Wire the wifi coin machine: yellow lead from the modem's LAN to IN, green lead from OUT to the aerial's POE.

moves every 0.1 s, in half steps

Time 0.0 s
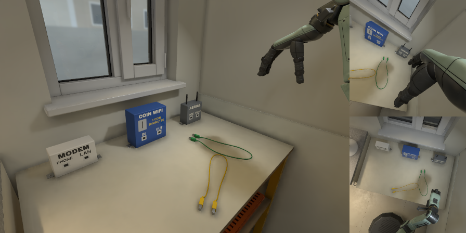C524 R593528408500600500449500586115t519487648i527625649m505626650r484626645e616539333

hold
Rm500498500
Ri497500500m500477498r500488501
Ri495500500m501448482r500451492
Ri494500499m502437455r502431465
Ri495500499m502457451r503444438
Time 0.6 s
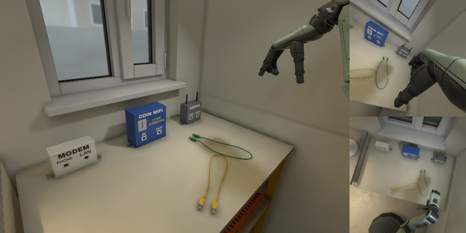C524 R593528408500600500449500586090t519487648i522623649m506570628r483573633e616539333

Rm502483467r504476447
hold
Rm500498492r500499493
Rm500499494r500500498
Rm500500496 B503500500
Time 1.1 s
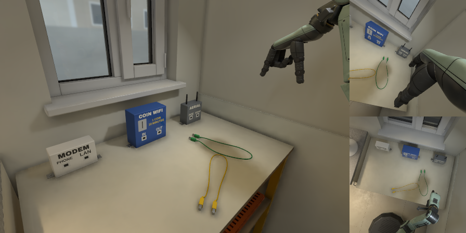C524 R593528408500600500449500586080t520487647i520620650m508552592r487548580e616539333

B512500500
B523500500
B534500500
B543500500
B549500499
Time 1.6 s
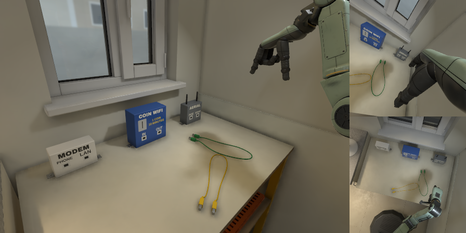C524 R586528420500600500449500586080t520487647i520620650m508552589r487549580e608539345

B554500499
B556500500
B555500500
B552500500
B547500500
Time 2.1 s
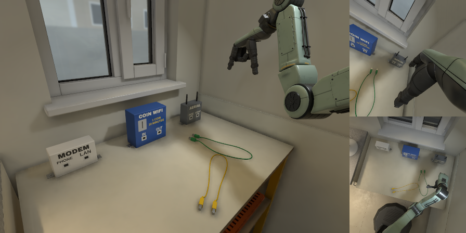C524 R570528446500600500449500586080t520487647i520620650m508552589r487549580e593539371

B539500500
B530500499
B519500499
B508500500
hold
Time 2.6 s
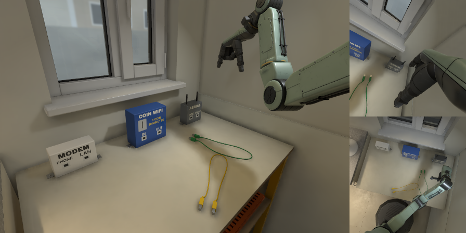C524 R563528459500600500449500586080t520487647i520620650m508552589r487549580e586539383

hold
hold
hold
hold
hold
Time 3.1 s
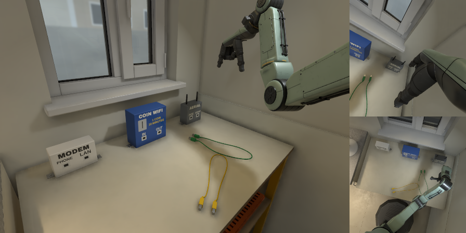C524 R563528458500600500449500586080t520487647i520620650m508552589r487549580e586539383

hold
hold
hold
R495510493499498503500t500502501i499500500
R490520482499496506500t500505501i500497500
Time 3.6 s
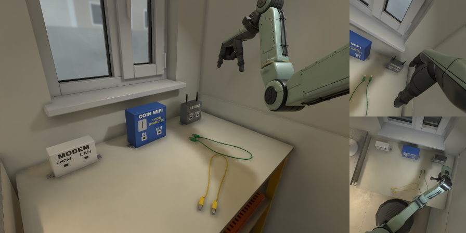C524 R563528458500600500449500586080t520487647i519620650m508552589r487549580e586540382

R484534470498494511500t500508501i500493500
R478548457497492517500t500510501i501491500
R472560446494490519500t500509500i500491499
R468568437493486522500t500506500i500491500
R468572432490486521500t500504498i500490500
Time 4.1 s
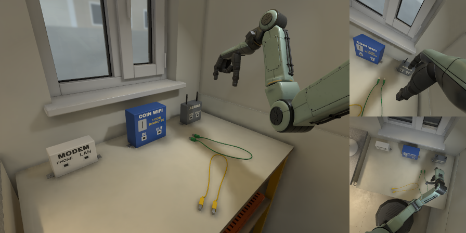C524 R557541447487599497443495582060t520501651i520607650m508552589r487549580e589554370

R468570432489486520500t500504499i500490500
R469568431488484518500t500507500i500489500
R468568430485484517500t500509500i500490500
R470568428483482517500t500510500i500489500
R470568428483482514500t500511500i501489500
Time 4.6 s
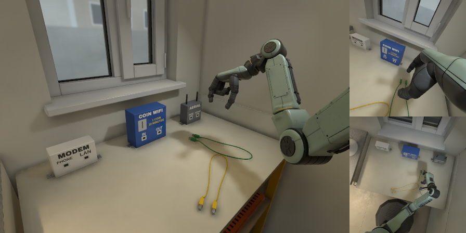C524 R546562424470593481431493572040t520512649i520589650m508552589r487549580e590568351

R471566427482482513500t500511500i501489500
R470564426481480511500t500511500i500495500
R472562425481480511500t500510500i500496500
R472562425481480511500t500511500
R470564426480480509500t500502499i500496499
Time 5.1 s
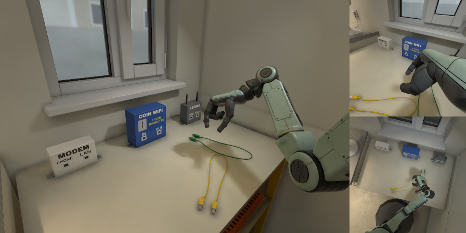C524 R539577405466586462421496561020t520527649i521579650m508552589r487549580e589575336

R470564426481482508500t501511498i502488497m500500498r500500498
R470564426482482510500t500502500i500501500m500500501r500499500
R471562423482480510500t499503501i499504501m500500501r500500501
R474562423481478508500t500503500i500499500m499500500r499500500
R476560427480478506500t500501500i500502500m499500500r500500501
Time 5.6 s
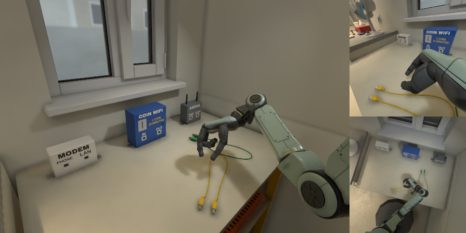C524 R531595382469574441411498545011t520534649i521576650m508552590r487548580e588579323

R480550436483482504500m500500501
R485540447487484502500i499504501m501500500
R491526462491488501500
R494516477494494502500r500500499
hold
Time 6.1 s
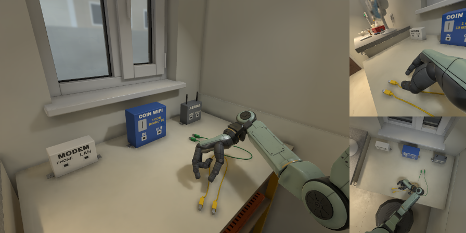C524 R526606367477565427405500531011t520535649i521578650m508553589r487548580e588579319

hold
R500500500500500500500
R500500500
R499500498
R499502491
R496504481
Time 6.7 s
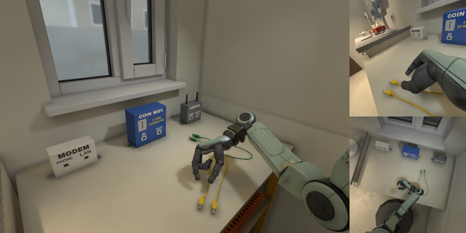C524 R526606366477564427405500531011t520535649i521578650m508553589r487548579e588580318

R492508467
R488514458502500499500
R487518453
R489522456
R491524470
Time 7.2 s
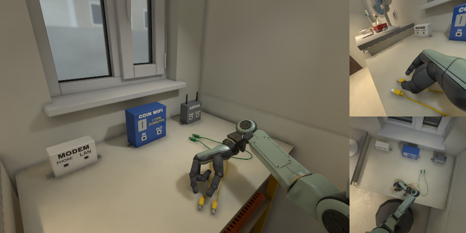C524 R523610356477565428405500530011t520535649i521578650m508552589r487548579e589581308

R495522482
R498518490500500500500
R498512494
hold
hold
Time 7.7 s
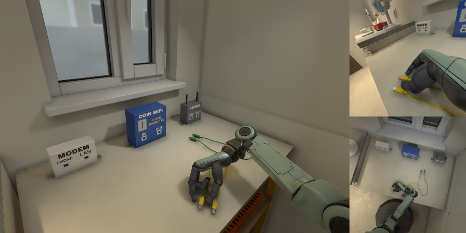C524 R522614352477565427405500530011t521535649i521578650m508552589r487548579e590581305

Rt499501500i500498500
Rt499505500i501495500
Ri501494500
Rt499505500i501494500
Rt498505500i500494500
Rt498505500i500494500
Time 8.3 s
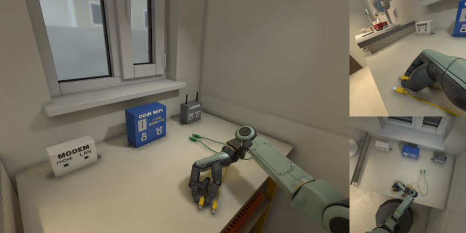C524 R522615352477565427405500530003t521539649i522570651m508552589r487548579e590581305

Rt498503500i500498500
Rt498507497i501493497m500500499r500500499
Rt499514495i502487495m500500496r500500497
Rt500519493i503482493r500500496
R498500501m500500496
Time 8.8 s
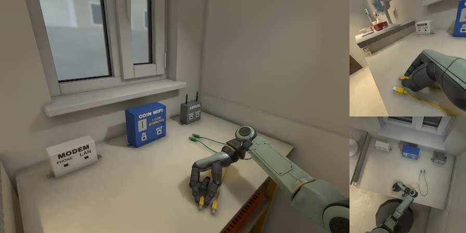C524 R522615352477565427405500530000t521541649i522568650m508553586r487548577e590581305

R498496501m500500496r500500497
R500492500t500512497i502488496m500500496r500500497
R500484500t500507498i501492497m500500496r500500497
R500476500m500500496r500501497
R500472500m500500496r500501497
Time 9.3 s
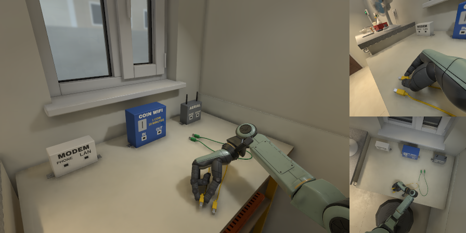C524 R522611352477565428405500531000t520541649i522568650m508553580r487549572e590581305

R500474500t501508498i501492498m500500497r500501497
R500480500
R500486500m500501498r500501498
hold
Rr499502499
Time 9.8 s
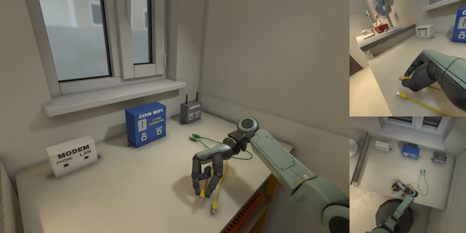C524 R522606352477565428405500530001t520541649i522569650m508554576r487550568e590581305

hold
hold
R494498502497502499500
R487498502494506499500
R477498499489512498500
R469498497483518497500
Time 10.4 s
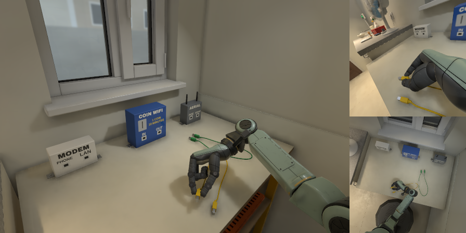C524 R518606352473560425407504536001t520541649i522569650m508554575r486552568e590581305

R460496499479522495500
R456494499477526494500t502509498i501491497
R454494500475526495500
R454494500476528497500t503511497i502489496
R454494500476528497500t502513496i502488496
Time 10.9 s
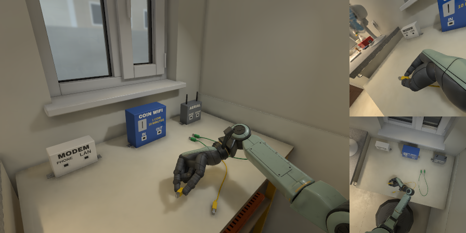C524 R505604352457544421419519555001t521541649i522568650m508554575r486552568e590581303

R457494501476528497500t502515495i502486495
R456494504473528497500t502516494i503484494
R456494506473528497500t502517494i503482493
R457494508476526497500
R459494511476526497500
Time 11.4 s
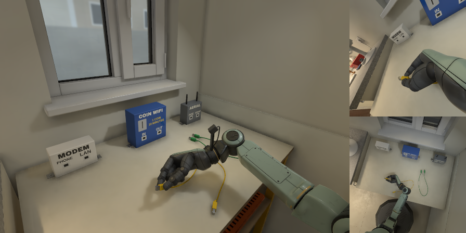C524 R492601354439527425434536566000t521542648i522568650m508554575r486552568e591581301

R459492514473526497500
R458492517472526495500
R458492520474524494500
R457492522474524494500
R457492525472524495500
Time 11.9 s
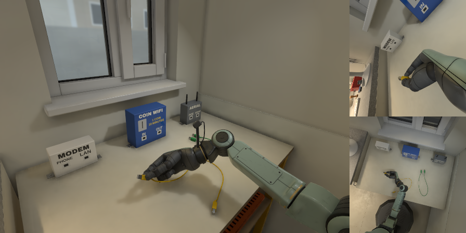C524 R479598359424512436452557567000t521542648i522568650m508554575r486552568e589581304

R457492525473524492500
R457490525473522492500
R458492527473522492500
R458494527473522492500
R458496527472522491500
